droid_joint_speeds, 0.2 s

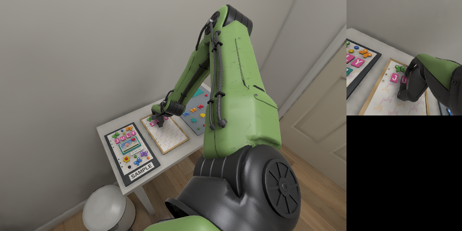R joints -57 124 115 -35 148, 461 -379 3, 8 12 -99, 91 -40 2, 14, tips 17 27 107, 17 67 107, 7 44 74, -10 40 66. Torso joints 636. Base. Head -51 48. Camera 100 -61 581, 42 -52 -75, -78 -63 0

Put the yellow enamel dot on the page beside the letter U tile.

[0.09, -0.09, 0.03, 0.01, -0.13, 0.86, 0.000, 0.000, 0.000, 0.000, 0.000, 0.000, 0.000, 0.000, 0.000, 0.000, 0.000, 0.000, 0.000, 0.000, 0.000, 0.00, 0.00, 0.00]
